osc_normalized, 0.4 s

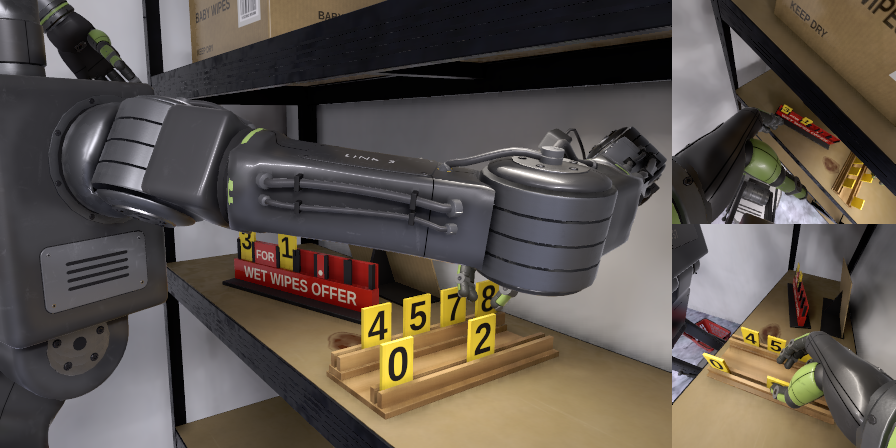R 375 -394 107, -45 18 -88, 38 93 0, 32, tips 15 24 124, 24 70 125, 6 70 126, -10 40 66, -21 39 60. L 271 154 385, 15 -76 -63, -75 -50 43, 96, tips 15 12 123, 21 -106 124, 4 -106 125, -13 -107 122, -28 -104 102. Base. Camera -258 -628 318, 79 58 -18, 59 -81 -1

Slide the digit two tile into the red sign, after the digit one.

[0.000, -0.009, -0.152, 0.000, 0.000, 0.000, 0.60, 0.000, 0.038, 0.000, 0.000, -0.048, 0.000, 0.001, -0.053, -0.002, 0.000, 0.000, 0.000, 0.000, 0.000, 0.000, 0.000, 0.000, 0.000, 0.000, 0.000, 0.000, -1.00, 0.000, 0.000, 0.000, 0.000, 0.000, 0.000, 0.000, 0.000, 0.000, 0.000, 0.000, 0.000, 0.000, 0.000, 0.000, 0.000, 0.000, 0.000]
